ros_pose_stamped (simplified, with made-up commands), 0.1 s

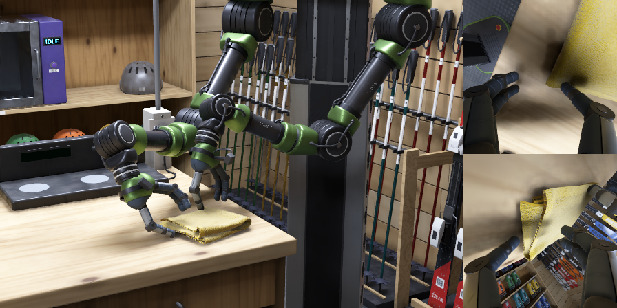R 655 -241 938, -33 68 -65, -83 12 54, 65, tips 0 -41 145, 12 41 146, -12 41 146. L 473 -214 927, -2 11 -99, 94 -34 -5, 66, tips 0 42 146, 12 -41 147, -12 -41 147. Camera 2268 363 1561, -93 -27 -26, -28 96 0
right_pose: {position: {x: 0.6552, y: -0.2409, z: 0.9376}, orientation: {x: -0.523, y: 0.744, z: 0.411, w: 0.068}}
right_gripper: {position: 0.0651}
right_thumb: {thumb_x: 0.0000, thumb_y: -0.0415, thumb_z: 0.1450}
right_index: {index_x: 0.0115, index_y: 0.0407, index_z: 0.1462}
right_middle: {middle_x: -0.0115, middle_y: 0.0408, middle_z: 0.1464}
left_pose: {position: {x: 0.4726, y: -0.2142, z: 0.9265}, orientation: {x: -0.818, y: -0.573, z: -0.027, w: 0.051}}
left_gripper: {position: 0.0664}
left_thumb: {thumb_x: 0.0000, thumb_y: 0.0425, thumb_z: 0.1456}
left_index: {index_x: 0.0115, index_y: -0.0412, index_z: 0.1466}
left_middle: {middle_x: -0.0115, middle_y: -0.0409, middle_z: 0.1468}

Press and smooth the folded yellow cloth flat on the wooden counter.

right_pose: {position: {x: 0.6495, y: -0.2376, z: 0.9356}, orientation: {x: -0.522, y: 0.744, z: 0.412, w: 0.067}}
right_gripper: {position: 0.0665}
right_thumb: {thumb_x: 0.0000, thumb_y: -0.0429, thumb_z: 0.1456}
right_index: {index_x: 0.0115, index_y: 0.0410, index_z: 0.1462}
right_middle: {middle_x: -0.0115, middle_y: 0.0413, middle_z: 0.1463}
left_pose: {position: {x: 0.4719, y: -0.2150, z: 0.9208}, orientation: {x: -0.818, y: -0.573, z: -0.026, w: 0.053}}
left_thumb: {thumb_x: 0.0000, thumb_y: 0.0423, thumb_z: 0.1454}
left_index: {index_x: 0.0115, index_y: -0.0406, index_z: 0.1466}
left_middle: {middle_x: -0.0115, middle_y: -0.0406, middle_z: 0.1467}
